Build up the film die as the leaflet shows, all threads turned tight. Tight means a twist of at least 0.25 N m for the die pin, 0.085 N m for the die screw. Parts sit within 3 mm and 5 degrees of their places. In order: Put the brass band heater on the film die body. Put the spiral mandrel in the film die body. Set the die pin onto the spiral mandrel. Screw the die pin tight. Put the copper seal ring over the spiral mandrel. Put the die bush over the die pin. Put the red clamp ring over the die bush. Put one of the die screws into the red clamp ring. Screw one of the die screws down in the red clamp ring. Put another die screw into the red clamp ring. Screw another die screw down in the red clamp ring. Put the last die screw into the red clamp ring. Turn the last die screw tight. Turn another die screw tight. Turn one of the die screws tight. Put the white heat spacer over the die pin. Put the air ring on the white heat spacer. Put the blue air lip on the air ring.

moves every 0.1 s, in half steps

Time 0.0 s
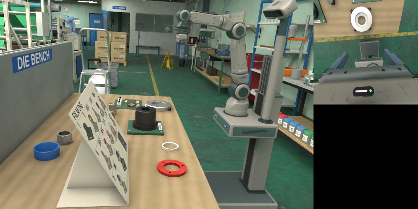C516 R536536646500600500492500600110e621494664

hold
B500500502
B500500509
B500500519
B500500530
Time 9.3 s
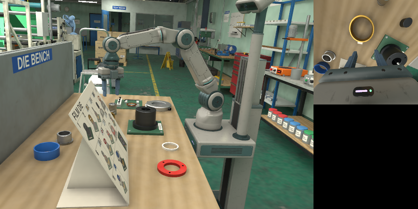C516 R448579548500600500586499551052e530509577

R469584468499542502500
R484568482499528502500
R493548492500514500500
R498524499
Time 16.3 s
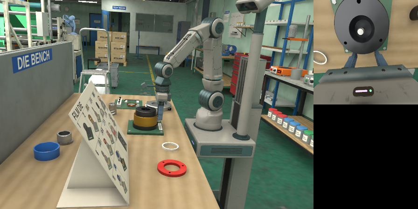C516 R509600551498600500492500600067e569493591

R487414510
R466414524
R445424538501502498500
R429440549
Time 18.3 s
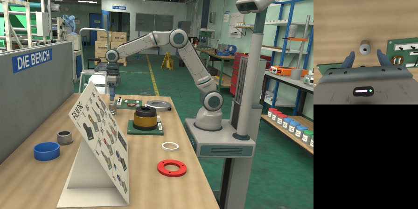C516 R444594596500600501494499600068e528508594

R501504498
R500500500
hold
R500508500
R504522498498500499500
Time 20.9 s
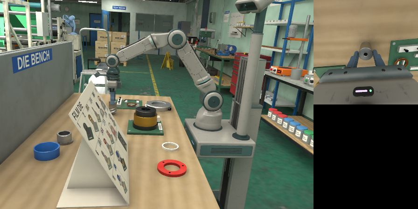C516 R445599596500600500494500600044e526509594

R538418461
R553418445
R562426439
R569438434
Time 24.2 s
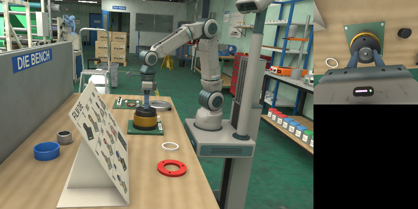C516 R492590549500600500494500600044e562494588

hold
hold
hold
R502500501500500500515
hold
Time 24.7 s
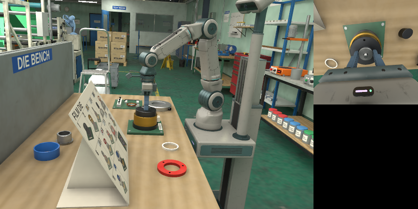C516 R492591549500600500494500600045e561494588

hold
hold
R500490500
R500470500
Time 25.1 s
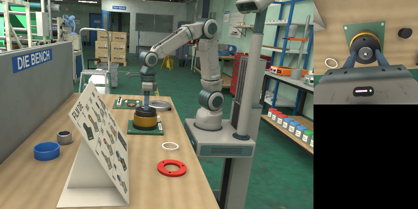C516 R492590549500600500494500600059e561494588

R499452504500494500505
R499444512500486500500
R494452528500472500500
R486472550500456500500
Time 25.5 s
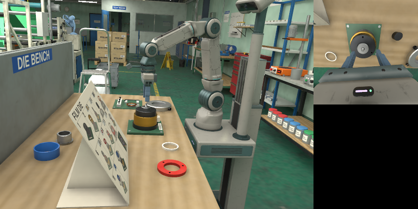C516 R491579553500600500480500598064e565493590

R483494568500444500500
R483512571500436500500
R484520566502430501500
R484524563502428501500
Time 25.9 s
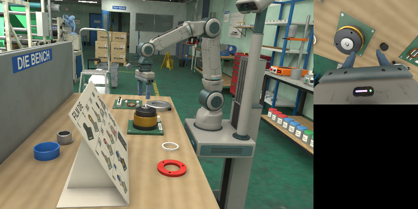C516 R487582567499600500438499578064e566493593

R485528562500428500500
R485530562500428500500
R486534560500428500500
R485538559502428501500
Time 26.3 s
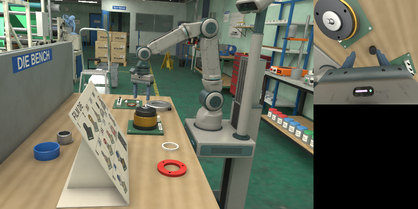C516 R484588580500600500407500537064e564493594

R485546559502432501500
R486554560503436500500
R489556550501448498500
R494548528500468500500
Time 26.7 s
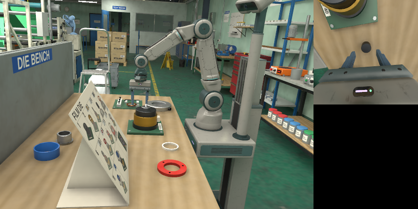C516 R481600591500600501400500497064e557495596

R498532509
R500514500500496500500
hold
hold
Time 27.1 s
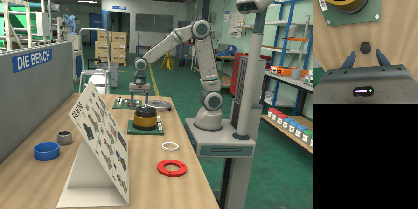C516 R481602591500600500400500494064e555495596

hold
R501522498
R501544498
R500556500502500501500
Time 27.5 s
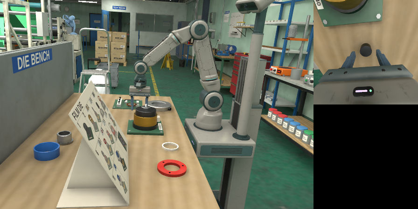C516 R481608591500600501400500494064e552496595

R500552500
R500536500
R500518500
R500506500
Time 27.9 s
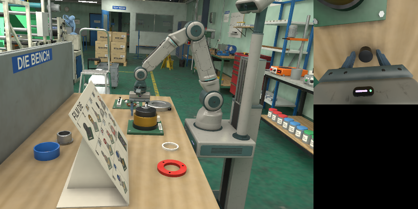C516 R481615591499600501400500494064e547498595

hold
hold
R500498500500500500460
R500498500500500500460
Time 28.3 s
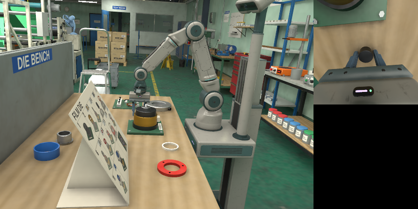C516 R481615591499600501400499494039e547498595

R500500500500500500460
R500500500500500500490
R500500500500500500490
R500500500500500500490
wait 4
R500480500500498500500
R501458496500490500500
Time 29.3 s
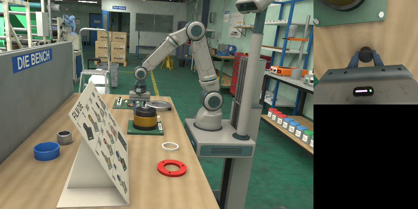C516 R481613591499600501400500492039e548497595

R506430479500472500500
R509412462500452500500
R513410447500436500500
R517420439500428500500
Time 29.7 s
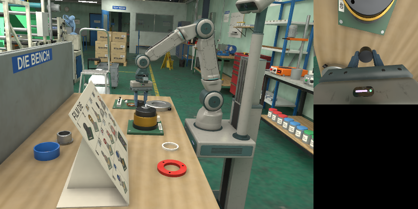C516 R484596583499600501410500457039e559494595

R516432437498424499500
R516436434498424499500
R516442431500424500500
R518444428500424500500
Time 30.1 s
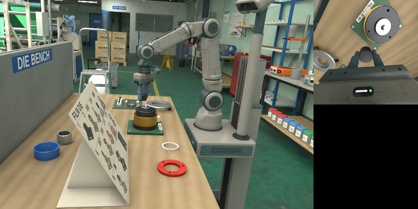C516 R487583569499600501445500416039e565493594

R520448419500426500500
R521456415500430500500
R519480424500444500500
R515504441500460500500
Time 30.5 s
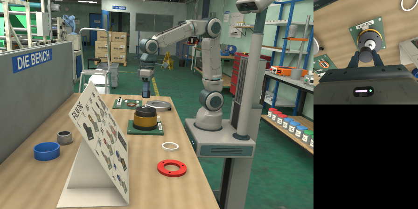C516 R491577552499600501488501401039e566493592

R507524468498476499500
R503532487498488499500
R501524498
hold
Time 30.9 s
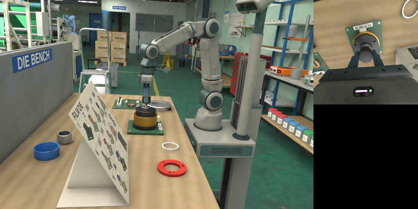C516 R492582549499600500496500400039e564493591

hold
hold
R498500499
R498502499500500503500
R498508499
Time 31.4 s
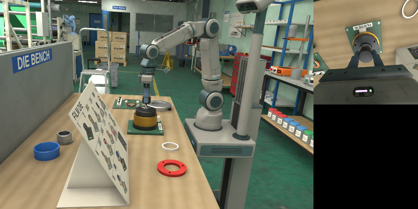C516 R492582549499600500496500400039e564493591

R500512500
R500514500
R500512500
hold
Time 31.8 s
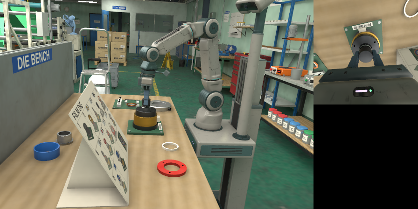C516 R492585549498600501496501400039e563494591

R500502500
hold
hold
R500500500498546499500
R500500500498592499500
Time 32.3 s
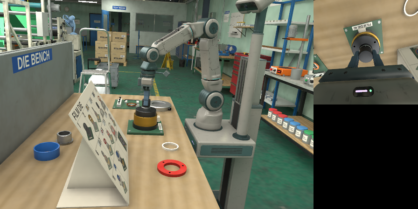C516 R492585549498600500485500401039e563494590

R500500500498614499500
R500500500498616499500
R500500500500618500500
R500500500500618500500
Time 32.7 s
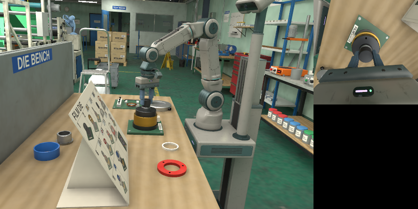C516 R492585549499600501417500444039e562494590

R500500500500616500500
R498500499500616500500
R498500499499616502500
R497500500499616502500
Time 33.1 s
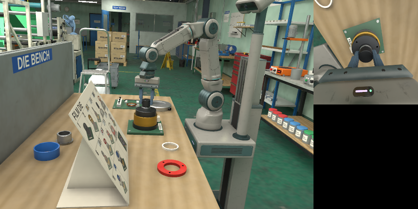C516 R492585549500600501403500523039e562494589

R499500502500618500500
R499500502500618500500
R499500502500616500500
R499500502500616500500
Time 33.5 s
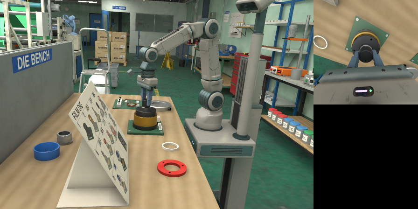C516 R492585549500600500452500588039e563494589

R499500502500616500500
R499500502500616500500
R499500502500618500500
R499500502500618500500
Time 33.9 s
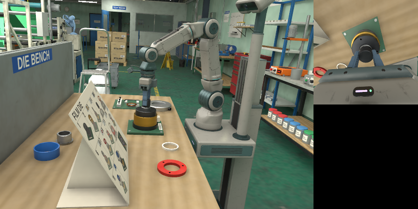C516 R492585549500600500533500594039e563494589

R499500502500616500500
R499500502500616500500
R499500502500618500500
R499500502502618501500
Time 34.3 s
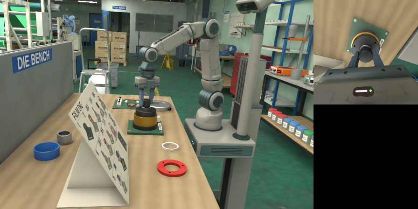C516 R492586549500600500592500539039e563494588

R499500502502616501500
R500500500500614500500
R500500500499598502500
R500502500500576500510
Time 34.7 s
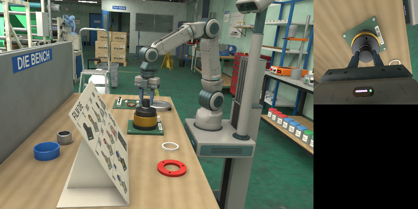C516 R492586549500600500593500463039e564494588

R499502502500544500509
hold
hold
R503498500500492500500
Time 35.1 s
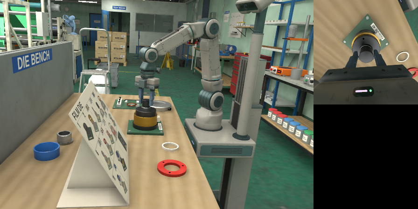C516 R491586549500600500584500445048e563494588

R501500498500454500500
R500500500500410500500
R499500502500386500500
R499500502500380500500
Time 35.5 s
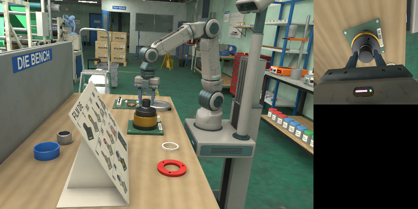C516 R491586549500600500600500495048e563494588

R500500500500380500500
R500500500500382500500
R500500500500382500500
R500500500500380500500
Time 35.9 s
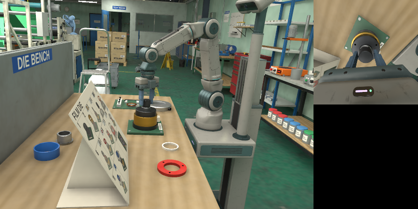C516 R491586549500600500570500572048e563494589

R500500500500380500500
R500500500500382500500
R500498500500382500500
R498498499500380500500
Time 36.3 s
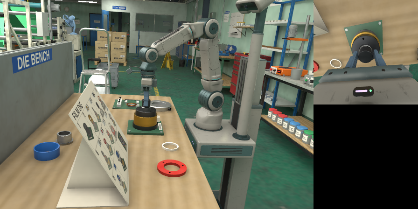C516 R491586549500600500492500600048e563494589

R498500499500380500500
R500502500502380501500
R502500501502382501500
R502498501501382498500
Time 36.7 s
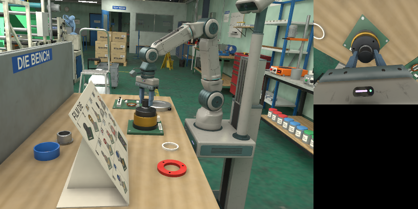C516 R491586549499600500419499559048e563494589

R500500500501382498500
R498500499500380500500
R501500498500380500500
R502500501500382500500
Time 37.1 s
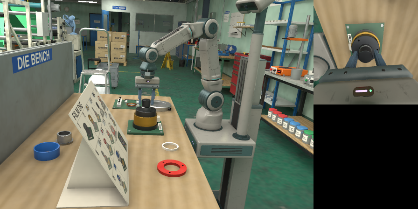C516 R491586549499600501402500478048e562494590

R502500501500382500500
R500500500500380500500
R500500500500380500500
R499500502500384500500
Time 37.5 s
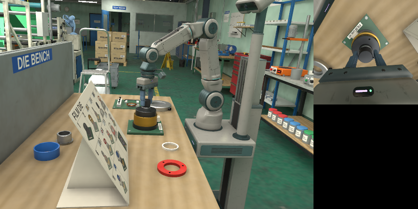C516 R492586549499600501452500412048e562494590

R502500501500400500500
R502500501500424500460
R500500500500456500460
R500498500500484500460
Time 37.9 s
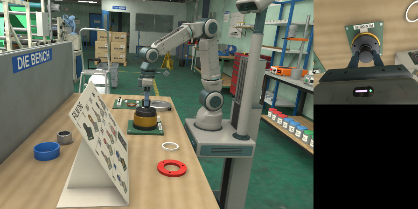C516 R492586549499600500506500400039e562494591

hold
R500498500500500500500
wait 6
R500496500500548500500
R500496500500594500500
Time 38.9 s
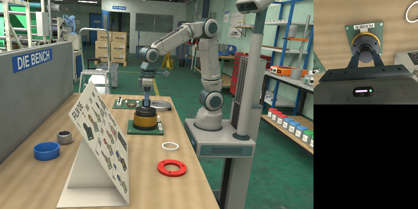C516 R492586549499600500496500400039e562494591

R500496500500618500500
R500498500500618500500
R499498502500620500500
R499498502500620500500
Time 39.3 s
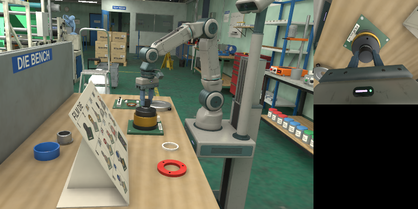C516 R492586549500600500423500437039e562494590

R499498502500620500500
R499498502500618500500
R499498502500620500500
R499498502500620500500
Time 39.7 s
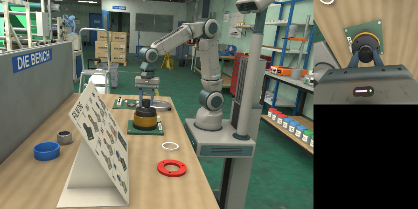C516 R492586549500600500401500517039e562494590

R499498502500620500500
R499498502500618500500
R499498502500618500500
R499498502500620500500
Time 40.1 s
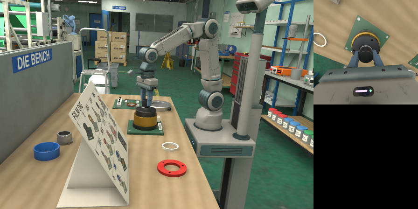C516 R491586549500600500447500585039e562494589

R499498502500620500500
R499498502500620500500
R499498502500620500500
R499498502500618500500
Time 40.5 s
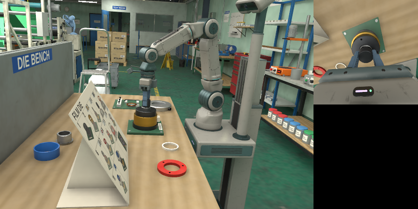C516 R491586549500600500530500595039e563494589

R499498502500618500500
R499498502500620500500
R500498500500620500500
R500498500500620500500
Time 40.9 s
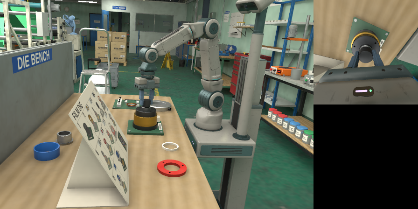C516 R492586549500600500591500541039e563494589

R500498500500620500500
R500498500500616500500
R500498500500600500500
R500496500500576500510
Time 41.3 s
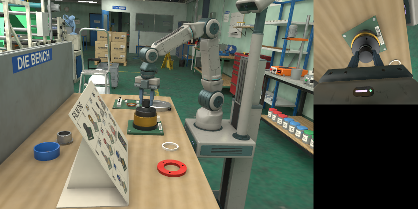C516 R492586549499600500593500463039e563494588

R500496500500544500509
hold
hold
R500502500500492500500
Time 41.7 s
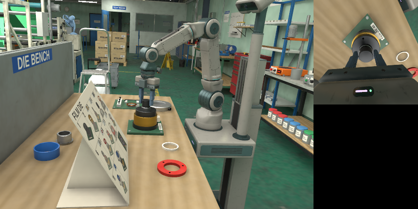C516 R492586549499600500584501445048e564494588

R500502500500452500500
R500500500500410500500
R499500502500386500500
R499500502500382500500
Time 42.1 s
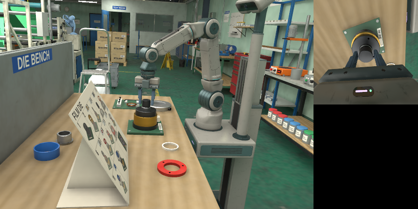C516 R491586549499600500600501495048e563494588

R500500500500380500500
R500500500500380500500
R500500500500380500500
R499500502500382500500
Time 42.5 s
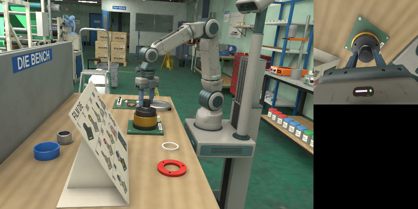C516 R491586549500600500569500572048e563494589

R500500500500382500500
R500500500502382501500
R500500500502380501500
R500500500501380498500
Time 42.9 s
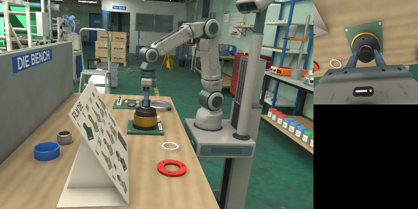C516 R491586549499600500491500600048e563494589

R500498500501380498500
R500500500500382500500
R500500500500382500500
R500500500500382500500
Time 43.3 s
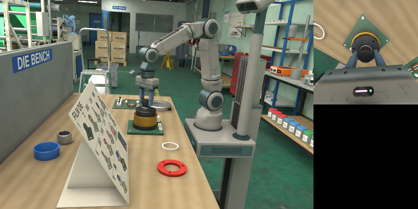C516 R491586549500600501420499559048e562494590

R500500500500380500500
R502500501500380500500
R501500498500380500500
R500500500500382500500
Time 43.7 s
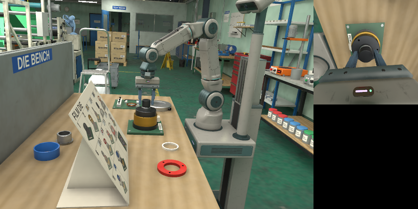C516 R491586549500600501402500478048e562494590

R500498500500382500500
R502498501500382500500
R500500500500380500500
R500500500500384500500
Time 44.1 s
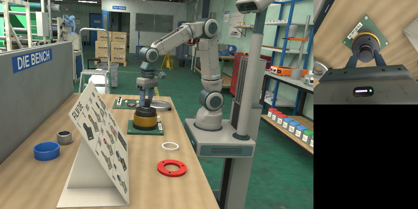C516 R492586549499600500452500412048e562494591

R499500502500400500500
R502500501500422500460
R502500501500456500460
R500500500500484500460
